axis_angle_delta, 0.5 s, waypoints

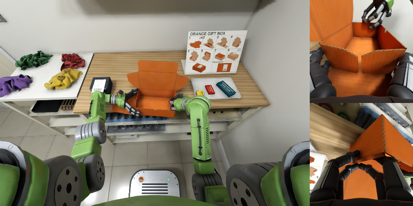R 525 -117 960, 62 26 -74, -50 86 -12, 8, tips 19 -10 144, 18 14 145, -18 -1 142, -18 -13 143. L 549 95 919, 2 -98 -21, -100 -2 0, 126, tips 18 87 138, 18 -89 136, -18 -87 138, -18 86 137. Base. Head 0 56. Camera 101 1 1571, 56 0 -83, 0 -100 0

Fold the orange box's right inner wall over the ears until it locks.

right position: 0.0 0.1 -1.3; rotation: -0.07 1.00 0.04 1.3; gripper: 0.0; thumb: 0.0 0.4 -0.2; index: 0.0 -0.8 -0.4; middle: 0.0 -0.4 -0.2; ring: 0.0 0.5 -0.1
left position: 0.1 0.0 0.0; rotation: 0.27 0.89 0.37 0.4; thumb: 0.0 -0.3 0.1; index: 0.0 0.2 0.1; middle: 0.0 0.3 0.1; ring: 0.0 0.0 -0.1
base: 0.0 0.0 0.0
